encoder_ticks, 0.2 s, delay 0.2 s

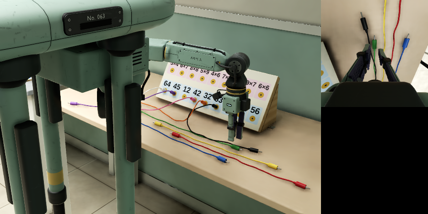R joints -43 96 90 119 -97 -84 15, 633 -137 54, -1 -7 -100, -100 0 1, 21. Torso joints 615. Base. Camera -395 -631 636, 72 57 -40, 63 -77 3
1555,3139,3067,3402,946,1097,2217,21,615,0,0,2048

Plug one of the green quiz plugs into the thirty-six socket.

1588,3138,3116,3404,987,1096,2184,21,614,0,0,2048
